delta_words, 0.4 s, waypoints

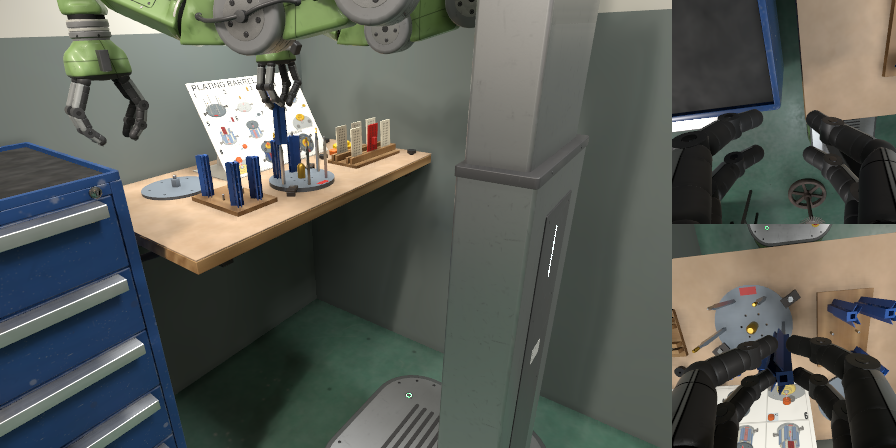R -144 150 1118, 2 100 -3, -69 -1 -72, 6, tips 18 -12 144, 18 10 143, -18 15 149, -18 -15 149. L -389 142 756, 0 100 0, 74 0 67, 37, tips 18 27 147, 18 -26 146, -18 -26 146, -18 26 146. Base. Camera 1179, -2 40 92, 100 4 0

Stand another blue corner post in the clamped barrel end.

R down 57 close 1t500500500i500500500m500492498r500508498 L right 0 tipaway 0 close 1i500500500m500500500r500500500 B500500500
